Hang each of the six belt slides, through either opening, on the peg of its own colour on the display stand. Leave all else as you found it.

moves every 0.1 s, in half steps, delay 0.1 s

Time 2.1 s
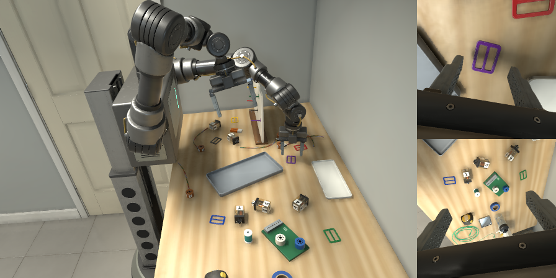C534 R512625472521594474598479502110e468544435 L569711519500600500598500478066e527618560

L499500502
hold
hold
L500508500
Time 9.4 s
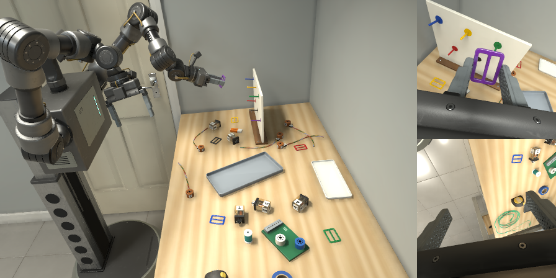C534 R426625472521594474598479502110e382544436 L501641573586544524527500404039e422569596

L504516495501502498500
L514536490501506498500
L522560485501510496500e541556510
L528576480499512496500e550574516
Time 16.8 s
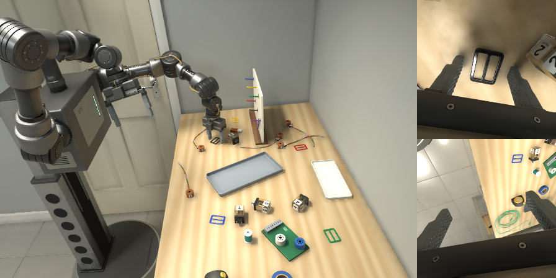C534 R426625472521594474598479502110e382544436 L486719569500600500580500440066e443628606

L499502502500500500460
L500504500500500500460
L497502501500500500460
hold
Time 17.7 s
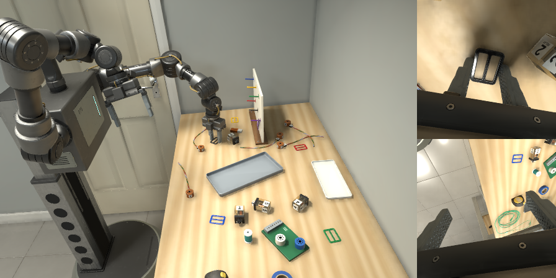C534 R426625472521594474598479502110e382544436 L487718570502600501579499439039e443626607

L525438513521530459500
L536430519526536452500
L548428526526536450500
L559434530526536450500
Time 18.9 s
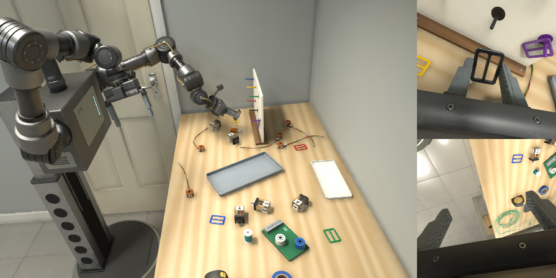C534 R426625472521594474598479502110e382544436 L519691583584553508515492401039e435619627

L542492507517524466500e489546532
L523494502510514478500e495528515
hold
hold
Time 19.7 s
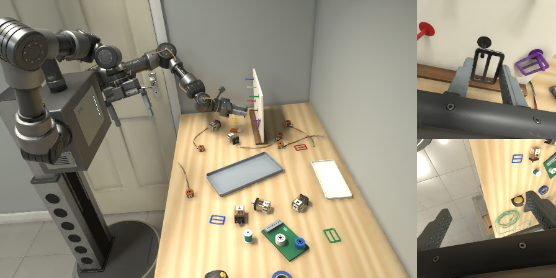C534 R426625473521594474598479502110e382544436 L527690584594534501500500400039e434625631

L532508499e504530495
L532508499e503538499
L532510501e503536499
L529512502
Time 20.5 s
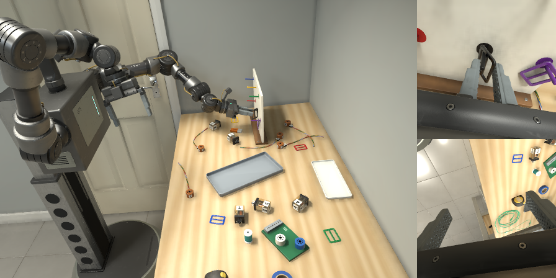C534 R425625473521594474598478503110e382544436 L535693584594534500500500400029e435634629

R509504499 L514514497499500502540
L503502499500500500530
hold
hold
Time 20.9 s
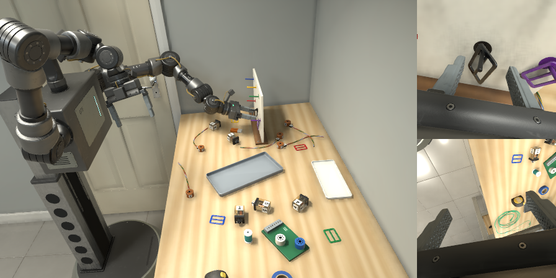C534 R426625472521594474598479502110e382544436 L537694584594534500500500400066e436634628

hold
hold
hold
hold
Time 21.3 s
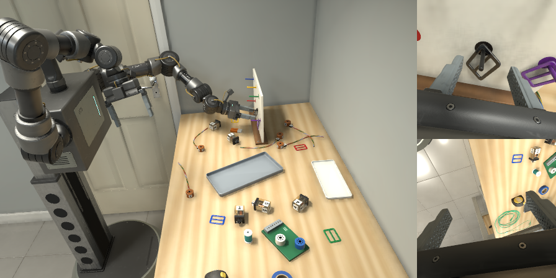C534 R426625472521594474598479502110e382544436 L536694584594534500500500400066e435634628

hold
hold
hold
R502500501
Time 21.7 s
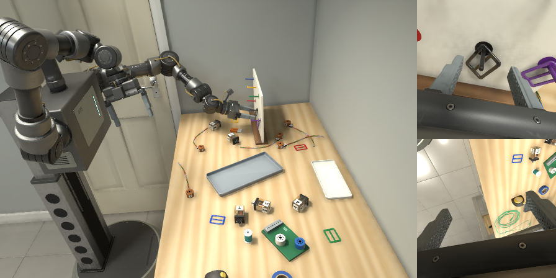C534 R426625472521594474598479502110e382544436 L536694584594534500500500400066e435634628

L490500499497498501500
L472500496494498504500
L452508491485494512500
L441516487471486521500
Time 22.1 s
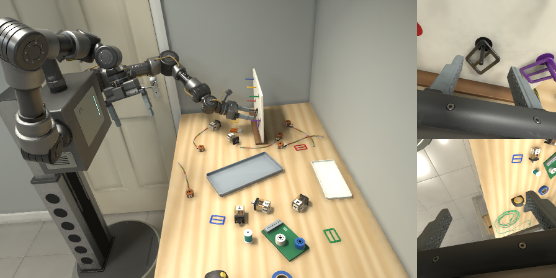C534 R426625472521594474598479502110e382544436 L532695584593537500502497400066e434634631

L437524486462478529500
L439526493456470533500
L442522501458462534500e499516496
L445518510460454535500e509510482
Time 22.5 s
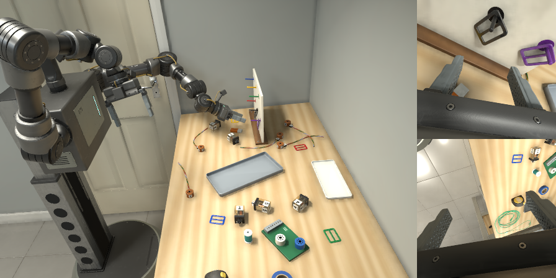C534 R426625473521594474598479502110e382544436 L519699582582557505526471408066e432638634

L446510521466448530500e516502474
L446504532470442525500e518498468
L448492539474438520500e521486465
L450482546479434516500e526460456
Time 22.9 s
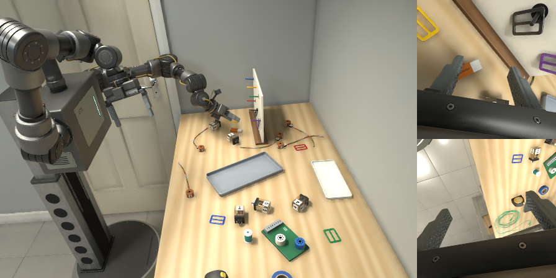C534 R426625473521594474598479502110e382544436 L509700588568571519560461430066e434637629

L455472550485436512500e525432454
L459466549490438505500e521412452
L467466544494446500500e514406456
L475470535496458499500e511418457
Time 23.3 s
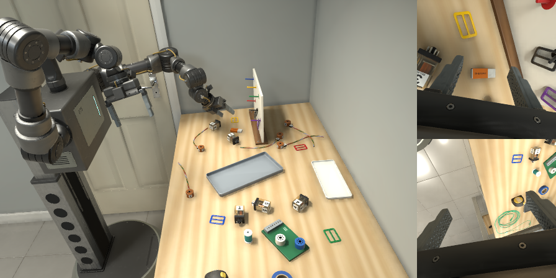C534 R426625472521594474598479502110e382544436 L502694597556575536582459460066e438624622

L484478526500472500500e505438468
L491488514500486500500
hold
L499500502500498500500
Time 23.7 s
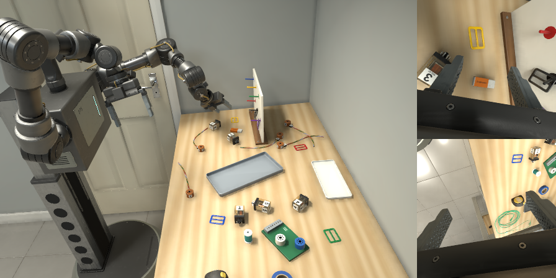C534 R426625472521594474598479502110e382544436 L501692599553575541585458467066e438616618

hold
hold
B501500495
B502500486
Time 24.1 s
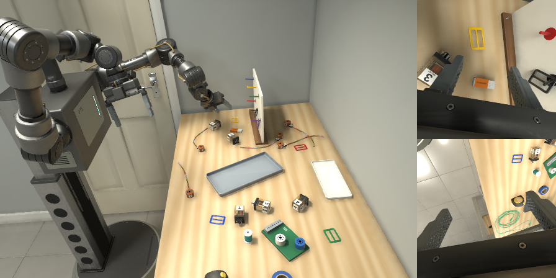C534 R426625472521594474598479502110e382544435 L501692598553575541585458467066e439616618

L501500498 B503500475
L502500494 B504500465
R499500496 B505500455
B507500446
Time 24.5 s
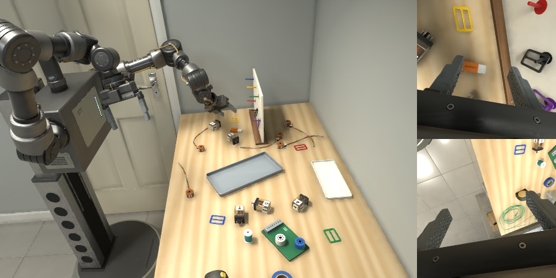C534 R423625464518594472597479493110e376544431 L509692583556575536581458460066e449616607

B508500438
R499500497 L501498498 B509499431
B509499424
L499498496 B510499421
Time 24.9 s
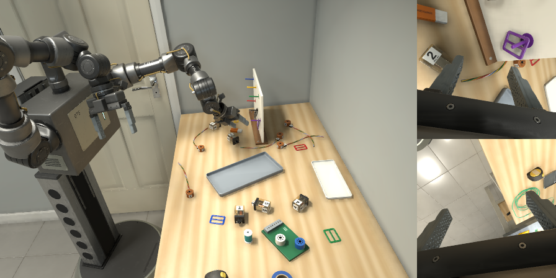C534 R412625445512594469594479472110e361544424 L523692542562575523571459443066e467616583

B511499417
B511499415
B511499415
B511499414
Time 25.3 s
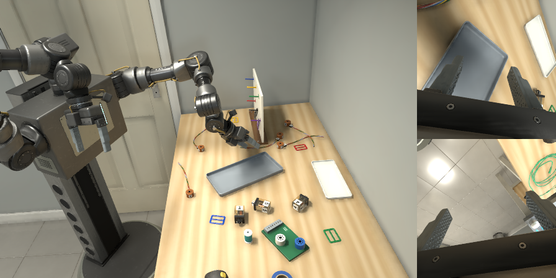C534 R399625429505594467586479453110e342544420 L527692501566575509557459429066e482616548

B510499417
B510499419
B509499426
B509499431
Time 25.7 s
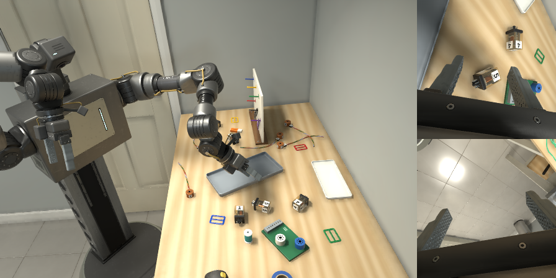C534 R380625416497594467573479435110e323544420 L521692456566575494539459418066e489616513

B508499437
L501500503 B507499446
B506499454
B505500463
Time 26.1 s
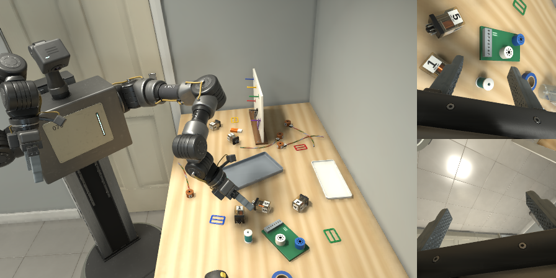C534 R364625409492594468560479423110e310544423 L511692424564575483525459412066e489616488

R501500503 B503500473
L501500503 B502500484
R503500503 L502500505 B502500494
B507500502
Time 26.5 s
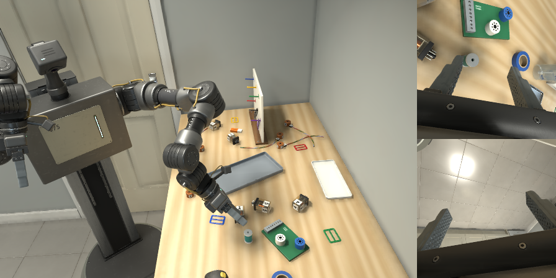C534 R361625408490594468557479421110e306544424 L508692417564574480521459411066e488616479

B516500509
B529500514
L504504495 B539500519
B549501524
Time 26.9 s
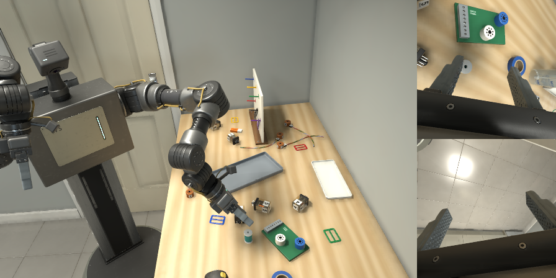C534 R369625401491594467559478422110e314544414 L516691414564574482523458412066e495616475

R506502496 L504504499 B556501529
B564502531
B567502531
B570502532
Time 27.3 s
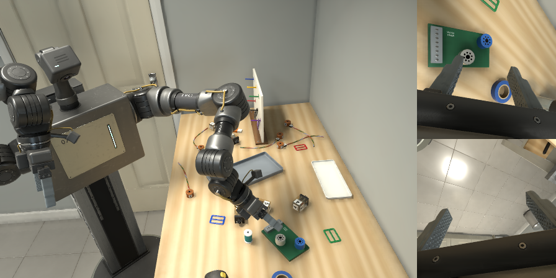C534 R394625382494594467566479428110e337544391 L539692409566574487531458414066e513616468

B571502531
B571502531
B568502530
B563502529
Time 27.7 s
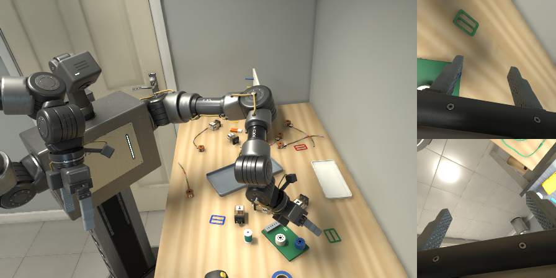C534 R423625363497594467572479434110e366544368 L564692403566575493538459417066e533616460

B555502525
B548501521
B539501516
L496496499 B529501512
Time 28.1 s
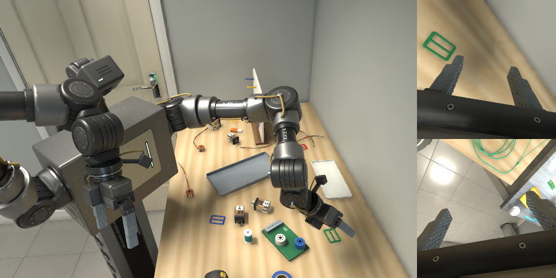C534 R445625352499594467576479438110e387544353 L583692400566575498544459420066e548616455

B517500508
hold
hold
R492496504
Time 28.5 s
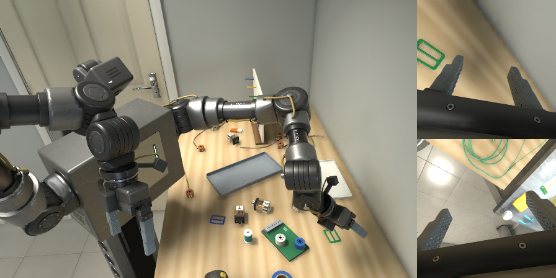C534 R449625350499594466577479440110e392544350 L587692400566575499545459421066e551616454

hold
hold
hold
hold
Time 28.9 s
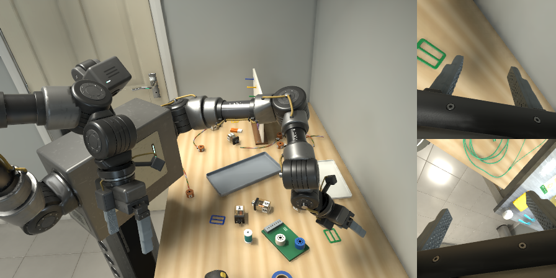C534 R449625350499594466577479439110e391544350 L587692400567575499545459421066e551616454

hold
L497498501
hold
hold
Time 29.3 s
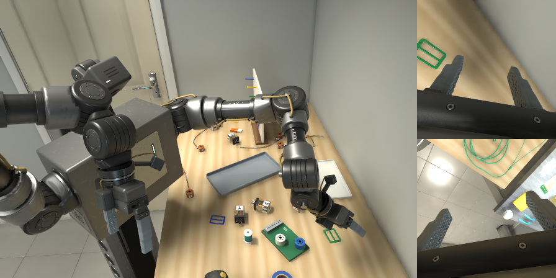C534 R449625350500594466577479439110e391544350 L587692400567575498545458421066e551616454

L499504508495490507500e499492502
L496508518491478514500e497482501
L492516527487464523500e496474505
L490522533484456528500e496474505
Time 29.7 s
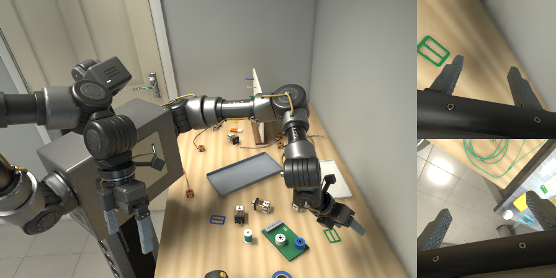C534 R449625350499594466577479439110e391544350 L586693403561579502557459429066e551613454

L488528538482450534500e499476515
L488528540482450534500e503482522
L486532540481448536500e509500529
L488536534482450534500e512514532
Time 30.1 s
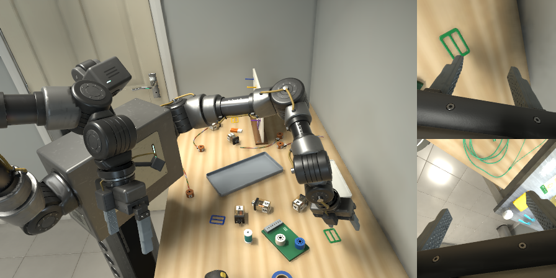C534 R449625350500594466577479439110e391544350 L584700411537592509587469461066e551610458

L487540529480448533500e513518530
L489542524482450534500e511520529
L489540517482450534500e511528527
L490538511482450534500
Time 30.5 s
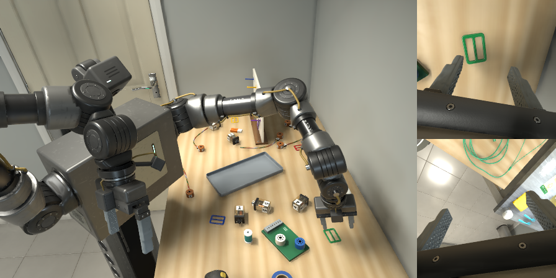C534 R449625350499594466577479440110e391544350 L582707415516598507598484490066e553615463

L492530506484456528500
L493524502486466521500
L496512499492482512500
hold
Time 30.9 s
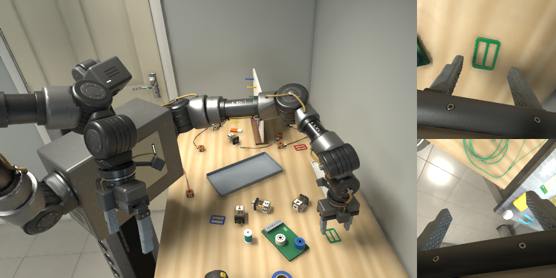C534 R449625350499594466577479439110e391544350 L581711415501600500599499514066e555620467

hold
L498500499
hold
L499508502
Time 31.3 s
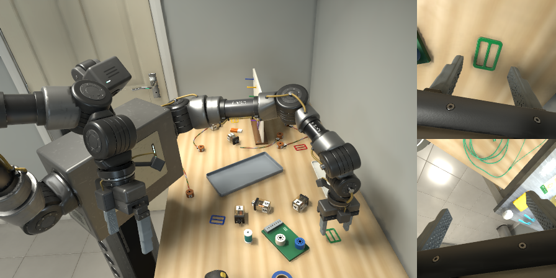C534 R449625350499594466577479439110e391544350 L581711415500600500599500514066e555620467

L498522506
L497532508
L497536508
L501530504
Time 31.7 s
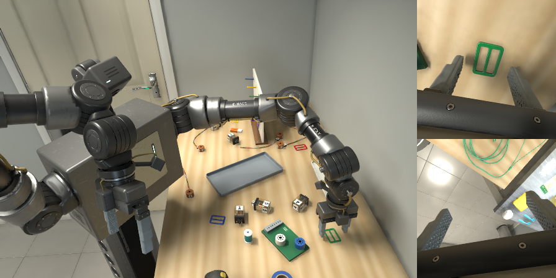C534 R449625350499594466577479439110e391544350 L580717416500600500599500514066e555623467

L499522502
L500512500
hold
L500502500500500500460
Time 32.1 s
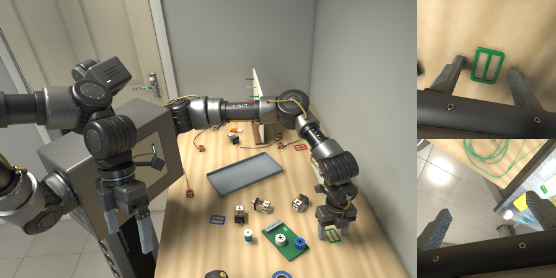C534 R449625350500594466577479439110e391544350 L580719416500600500599500514066e555625467

L500502500500500500460
L500502500500500500460
hold
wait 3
L500504500501500498460
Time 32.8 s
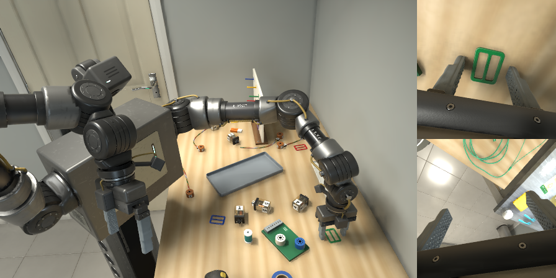C534 R449625350499594466577479439110e391544350 L580719416500600500599500514040e555625467

L498504499500500500460
hold
hold
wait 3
L499482502496498499500
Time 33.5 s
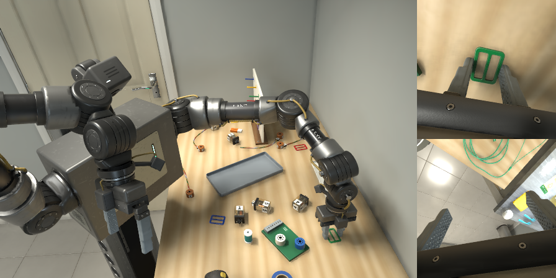C534 R449625350500594466577479440110e391544350 L580719416500600500599500514039e555625467

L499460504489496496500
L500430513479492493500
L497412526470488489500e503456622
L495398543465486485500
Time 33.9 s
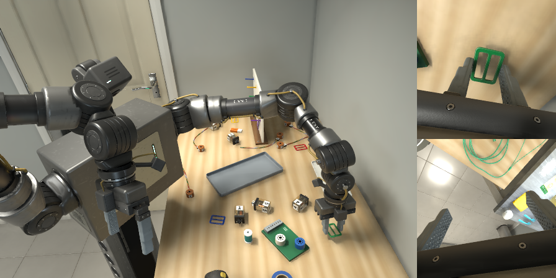C534 R449625350499594467577479439110e391544350 L580709418505599489598497519039e557620481

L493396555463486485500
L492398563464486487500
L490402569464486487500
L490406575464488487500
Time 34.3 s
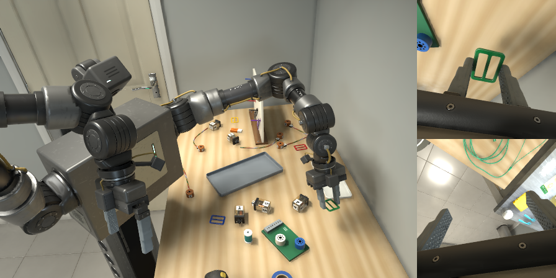C534 R449625350499594466577479439110e391544350 L579689430516593467595494529039e553616511

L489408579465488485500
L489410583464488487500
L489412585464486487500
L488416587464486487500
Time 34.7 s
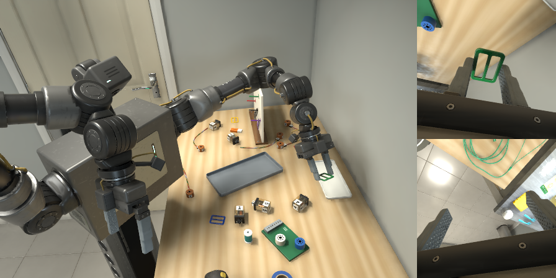C534 R449625350499594466577479439110e391544350 L577672445527581448592494539039e540621539

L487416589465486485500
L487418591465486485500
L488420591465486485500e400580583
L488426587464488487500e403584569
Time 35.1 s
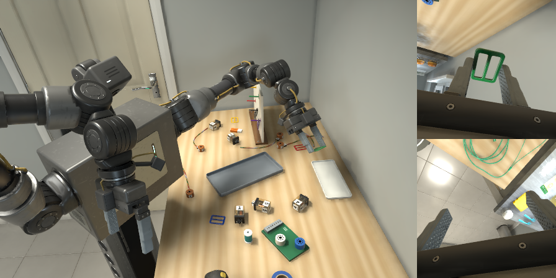C534 R449625350499594466577479439110e391544350 L575655465541561433587496550039e522633559

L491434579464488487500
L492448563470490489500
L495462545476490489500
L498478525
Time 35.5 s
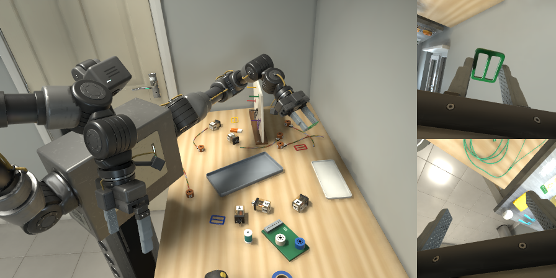C534 R449625350499594466577479439110e391544350 L573646475549546426584500555039e507646567

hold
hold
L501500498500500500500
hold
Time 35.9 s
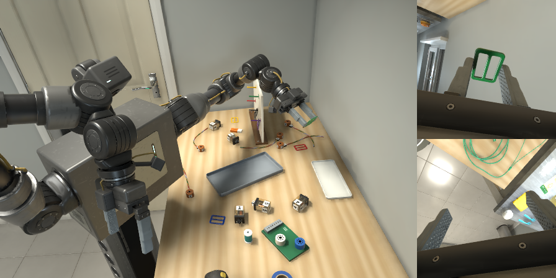C534 R449625350499594466577479439110e391544350 L573645476550544426583500556039e506647568

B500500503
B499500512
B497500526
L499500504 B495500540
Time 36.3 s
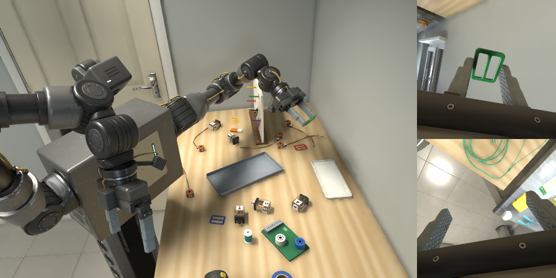C534 R452625351501594467579479442110e394544350 L572645482553544428581500559039e501647571

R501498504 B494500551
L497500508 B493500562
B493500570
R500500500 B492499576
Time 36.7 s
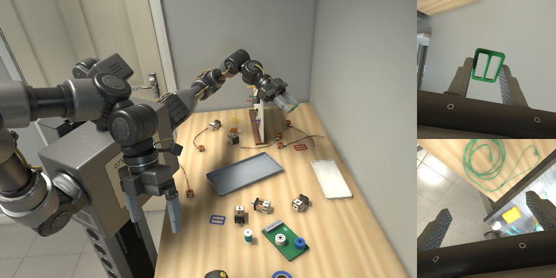C534 R464625362506594467587479456110e408544351 L561645511564544437570500571039e477648587

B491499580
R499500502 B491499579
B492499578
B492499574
